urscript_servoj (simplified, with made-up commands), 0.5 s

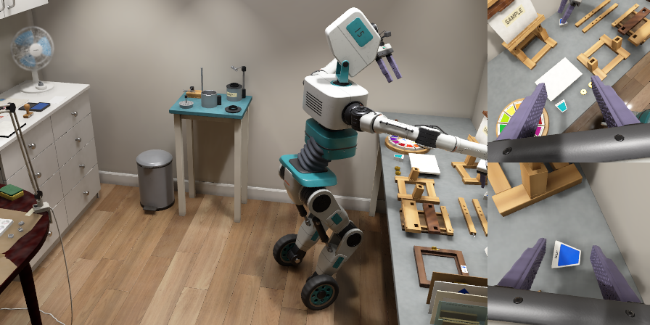R joints 98 67 -119 55 -46 55 -60, 581 -539 819, 46 29 -84, 53 -85 0, 70. L joints 114 24 -53 108 -73 89 32, 335 -43 1202, 27 -58 -77, -91 -42 0, 70. Torso joints 277. Base. Camera -1157 -2072 1958, 30 84 -45, 94 -33 1
right: servoj([1.7099, 1.1714, -2.0690, 0.9592, -0.7973, 0.9539, -1.0416])
right: rq_move(116)
left: servoj([1.9897, 0.4117, -0.9311, 1.8812, -1.2663, 1.5546, 0.5634])
left: rq_move(116)
set_torso([0.277])
set_base([0.000, 0.000, 0.0000])

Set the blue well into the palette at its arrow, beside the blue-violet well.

right: servoj([1.6174, 1.1557, -2.0442, 0.9346, -0.7491, 0.9002, -1.1043])
right: rq_move(195)
set_base([0.000, 0.000, -0.0002])
